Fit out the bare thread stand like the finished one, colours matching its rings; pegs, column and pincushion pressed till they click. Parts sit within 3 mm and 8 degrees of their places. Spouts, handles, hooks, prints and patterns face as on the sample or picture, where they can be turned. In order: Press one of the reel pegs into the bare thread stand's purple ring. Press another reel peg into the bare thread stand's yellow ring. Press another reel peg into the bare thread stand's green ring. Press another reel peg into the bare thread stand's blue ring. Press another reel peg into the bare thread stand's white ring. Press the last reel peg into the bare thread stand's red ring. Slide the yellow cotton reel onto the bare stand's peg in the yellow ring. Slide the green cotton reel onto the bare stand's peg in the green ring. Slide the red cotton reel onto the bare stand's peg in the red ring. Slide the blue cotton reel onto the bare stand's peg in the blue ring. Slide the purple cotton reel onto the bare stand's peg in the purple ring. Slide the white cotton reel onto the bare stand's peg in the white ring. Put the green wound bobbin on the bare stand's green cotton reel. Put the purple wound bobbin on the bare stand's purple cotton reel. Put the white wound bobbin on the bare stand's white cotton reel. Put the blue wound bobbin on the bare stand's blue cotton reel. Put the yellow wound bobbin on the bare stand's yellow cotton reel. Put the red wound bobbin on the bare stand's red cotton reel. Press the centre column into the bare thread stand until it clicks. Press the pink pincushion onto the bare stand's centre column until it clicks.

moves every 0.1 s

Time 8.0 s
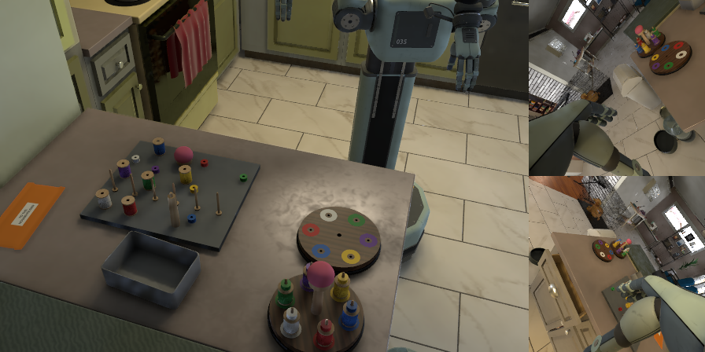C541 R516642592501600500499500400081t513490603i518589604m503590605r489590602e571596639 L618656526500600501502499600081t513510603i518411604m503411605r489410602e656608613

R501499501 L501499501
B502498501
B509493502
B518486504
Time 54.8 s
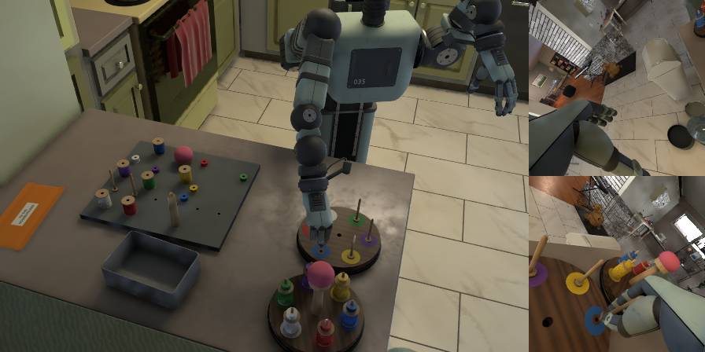C541 R533710440506600496509496401000t513531604i514546606m506537560r492534554e533623525 L628656498500600501462499593081t513510603i518411604m503411605r489410602e655600577

hold
R499499501
hold
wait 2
R500502501497500499500
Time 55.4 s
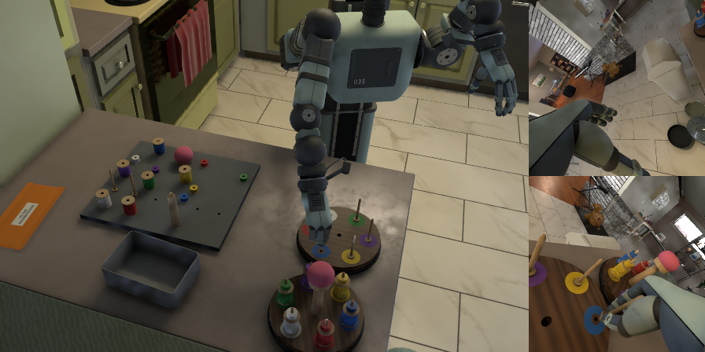C541 R533710440506600496509496401000t513531604i514546606m506537560r492534554e532623525 L628656498500600501462499593081t513510603i518411604m503411605r489410602e655600577

R500504501495500497500
R500504502496500498500
R500503501
R500505501
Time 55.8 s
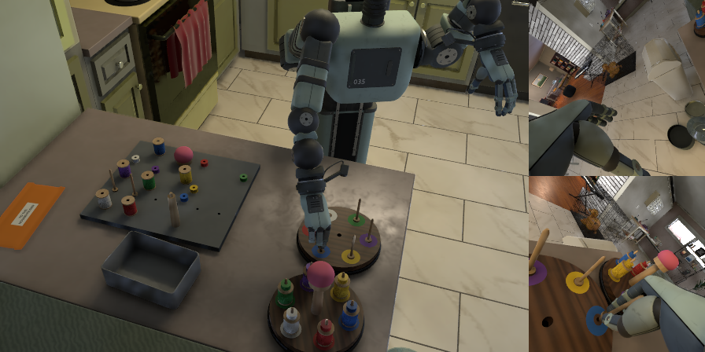C541 R533712440508599491509490401000t513531604i514546606m506537560r492534554e532624524 L628656498500600501462499593081t513510603i518411604m503411605r489410602e655600577

R500506501
R500506501
R499506501
hold
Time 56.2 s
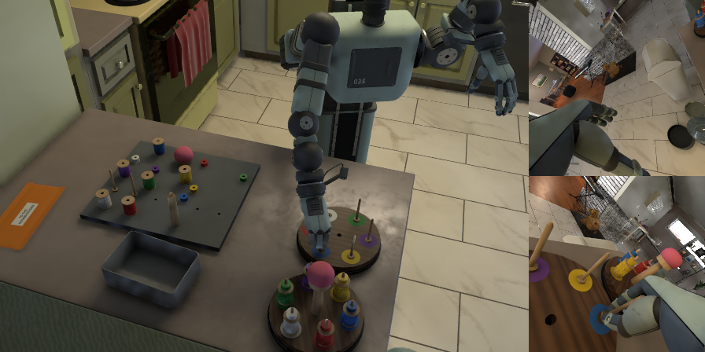C541 R533714440509599491509490401000t513531604i514546606m506537560r492534554e532625523 L628656498500600500462499593081t513510603i518411604m503411605r489410602e655600577

R498503501
hold
R499502501
Rt499501500i501497499
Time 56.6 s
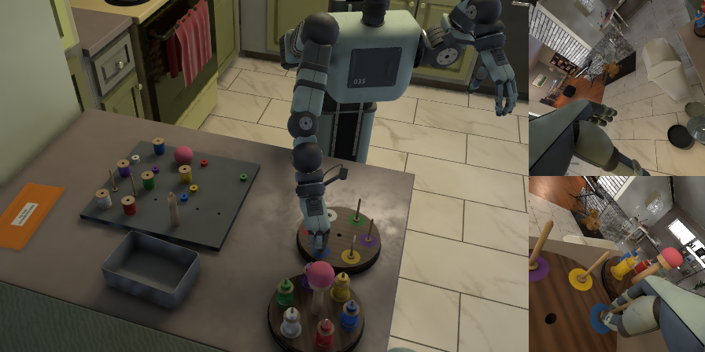C541 R533714440509599491509490401000t514531604i514546606m506537560r492534554e532625523 L628656498500600501462499593081t513510603i518411604m503411605r489410602e655600577

R499504501
R499507501
R499509501
R499511501
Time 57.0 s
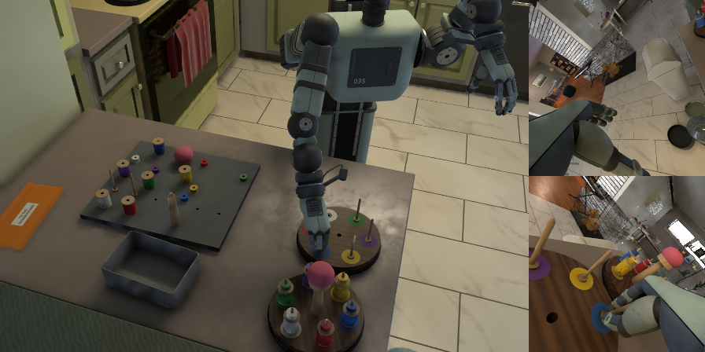C541 R533715440509599490509489401000t514531604i514545605m506537560r492534554e531626523 L628656499500600500462499593081t513510603i518411604m503411605r489410602e655600577

R498513502
R498513502
R498514502
R497516502
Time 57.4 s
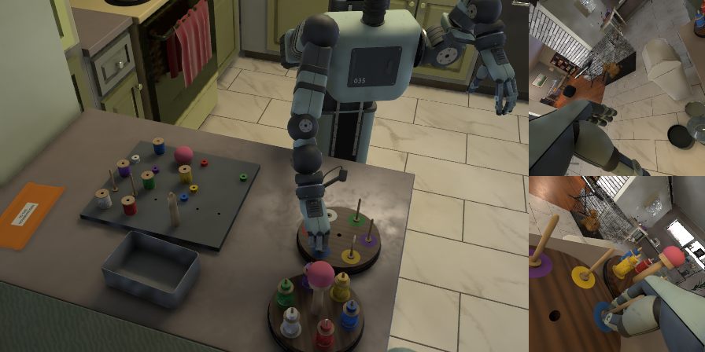C541 R533716440509599489509489401000t514532604i514546606m506537560r492534554e531627522 L628656499500600500462500593081t513510603i518411604m503411605r489410602e655600577

R497516502
hold
hold
R498506500
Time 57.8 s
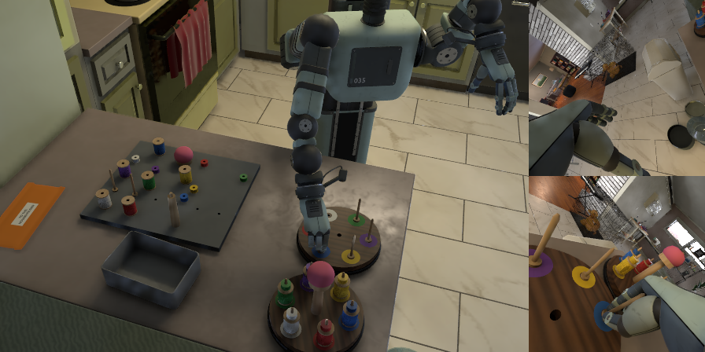C541 R533716441509599490509489401000t514533603i514547606m506537560r492534554e531627522 L628656499500600500462499593081t513510603i518411604m503411605r489410602e655600577

R499497499i500497499
R499492499i500499500
R499486501t500502499i500501500
R499476503t500503499
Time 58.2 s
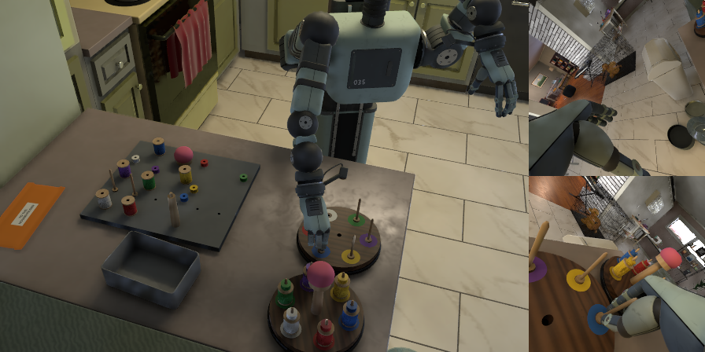C541 R533713440509599491509491401000t513529605i514546606m506537560r492534554e531625524 L628656498500600501462499593081t513510603i518411604m503411605r489410602e655600577

R499469503t501502499i500502500
R494463504500501500500t501500499i500502500
R486462506500502499500t501497500i500504500
R471473513500504499500t500494500i499507500m500500501
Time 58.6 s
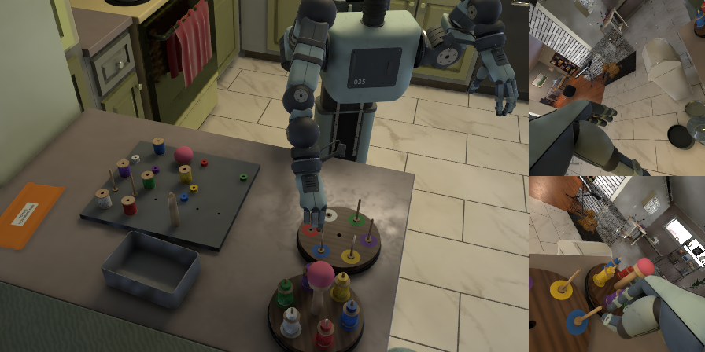C541 R530698441509599491507490401000t514531603i514549606m506537560r492534554e530617530 L628656498500600501462499593081t513510603i518411604m503411605r489410602e655600577

R456487519501506500500t499494501i499506500r500500501
R450494522501508500500t499496501m500500502
R449496523501508500500i499501500r500500502
R450497523501509500500r500500501
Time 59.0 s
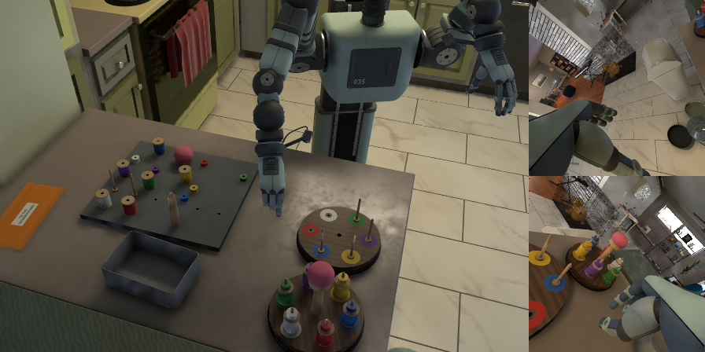C541 R509694450508599491496491400008t513525605i513555606m506537562r492534555e521611536 L628656498500600501462499593081t513510603i518411604m503411605r489410602e655600577

R451497522500509501500
R450497522500510501500
R451498522501511500500
R451498522501511500500
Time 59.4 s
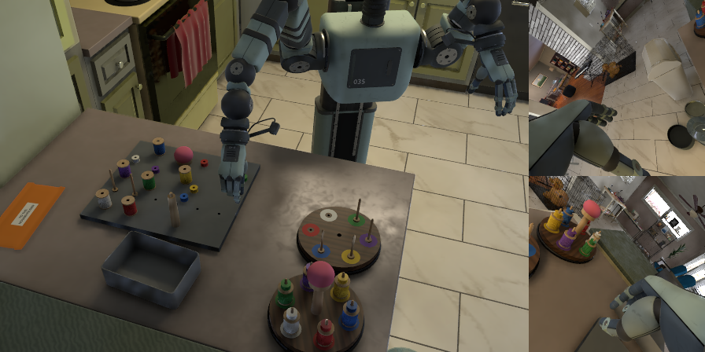C541 R487693459506599490481492402009t513525605i513555606m506537562r492534555e512609541 L628656498500600501462499593081t513510603i518411604m503411605r489410602e655600577

R451498522501511500500
R451498522501511500500
R451499522501511501500
R451499522501511501500
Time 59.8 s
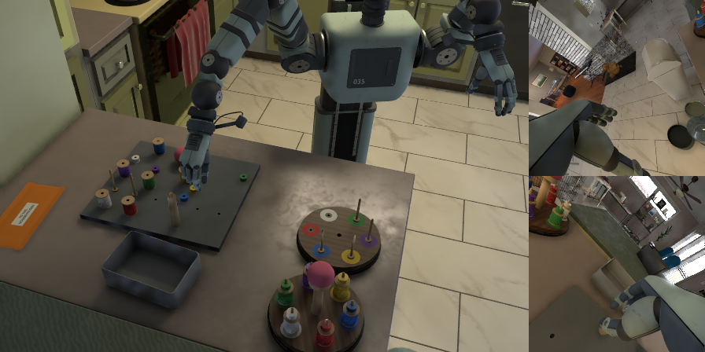C541 R462693469505599491463493407009t513525605i513555606m506537562r492534555e503609545 L628656498500600501462499593081t513510603i518411604m503411605r489410602e655600577

R451499522501511501500e483506503
R451499522501510500500e482507503
R451500522501510500500
R451501522501510501500
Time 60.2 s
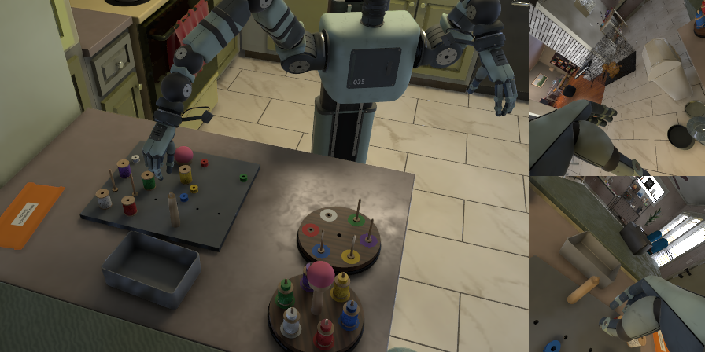C541 R442693477504600492450495413009t513525605i513555606m506537562r492534555e494611547 L628656498500600501462499593081t513510603i518411604m503411605r489410602e655600577

R452501522500510501500
R453501522500509500500
R454502521501508500500
R458503519501507501500
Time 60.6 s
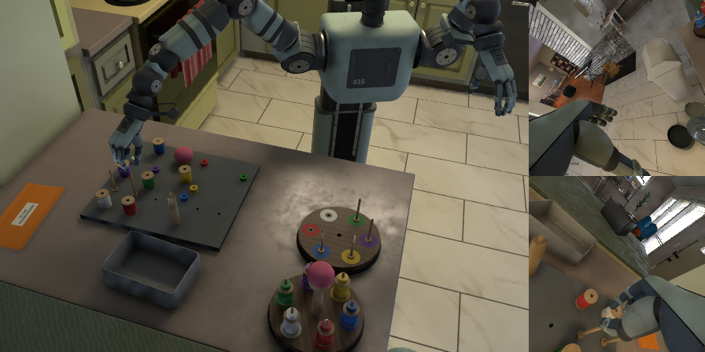C541 R418695487502600493438496422009t513525605i513555606m506537562r492534555e484617549 L627656498500600501462499593081t513510603i518411604m503411605r489410602e655600577

R464504517500506501500
R472504514500505500500
R478504512500504500500
R486505508
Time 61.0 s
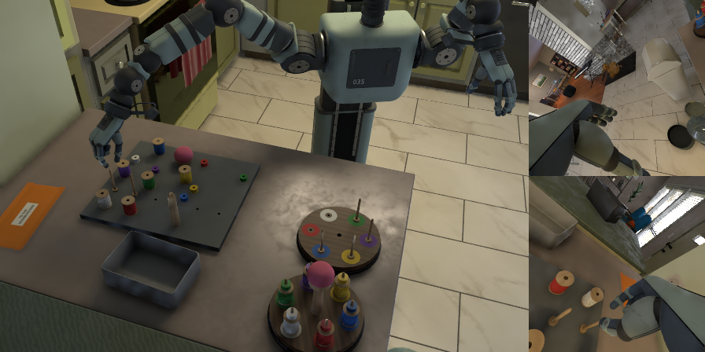C541 R406697493502600493433496426009t513525605i513555606m506537562r492534555e476622551 L627656498500600501462499593081t513510603i518411604m503411605r489410602e655600577

R492505505500501501500
R497503502
hold
hold
hold
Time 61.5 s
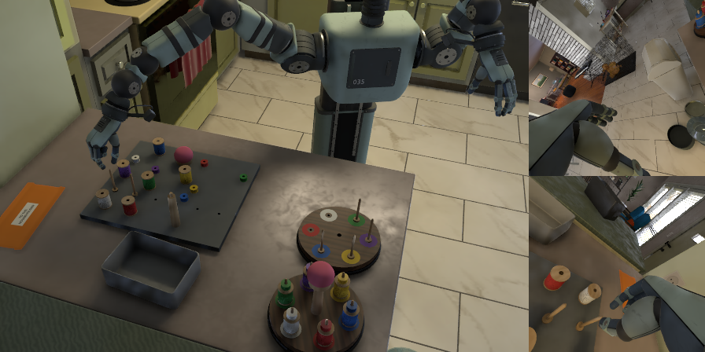C541 R404699493501600493432496427009t513525605i513555606m506537562r492534555e474624551 L628656498500600501462499593081t513510603i518411604m503411605r489410602e655600577

hold
hold
R502498501
hold
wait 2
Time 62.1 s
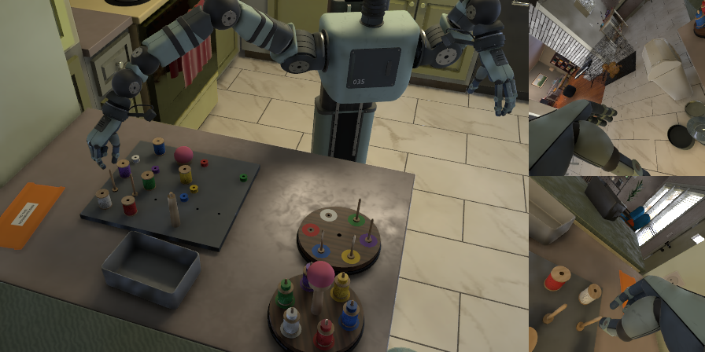C541 R404698493501600493432496427009t513525605i513555606m506537562r492534555e474624551 L628656498500600501462499593081t513510603i518411604m503411605r489410602e655600577

R501510502
R501522502
R500530501
R500532501
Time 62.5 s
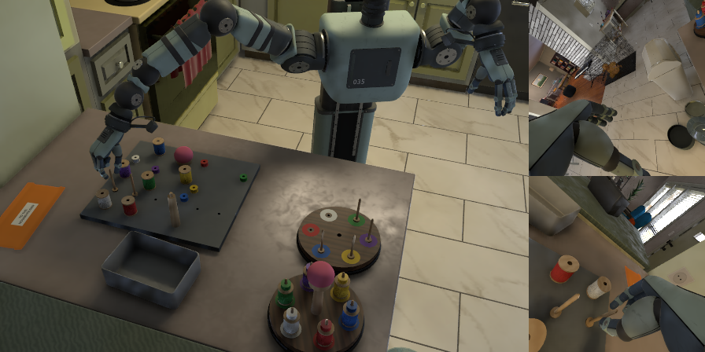C541 R404707493501600493432496427009t513525605i513555606m506537562r492534555e472628550 L628656498500600501462499593081t513510603i518411604m503411605r489410602e655600577

R501528501
R501521501t500501500i500498500
R502513501t500502500
R501506502
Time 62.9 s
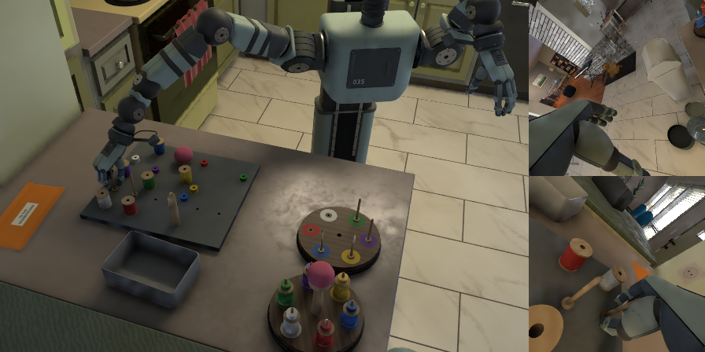C541 R404718493501600493432496427007t513526605i513553606m506537562r492534555e470633548 L627656498500600501462499593081t513510603i518411604m503411605r489410602e655600577

hold
R501499501
R501499501500500499500t500502500i501497500
Rt500505500i501493500
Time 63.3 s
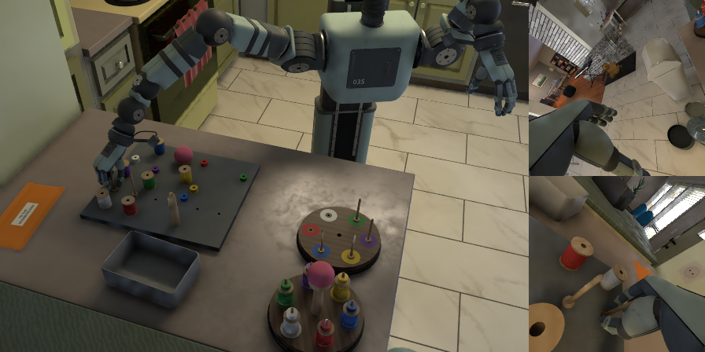C541 R404718493502600493432496427004t513527605i513552606m506537562r492534555e469634548 L628656498500600501462499593081t513510603i518411604m503411605r489410602e655600577

hold
Rt500505500i501493500
Rt500505500i501494499
Rt500502499i501496499
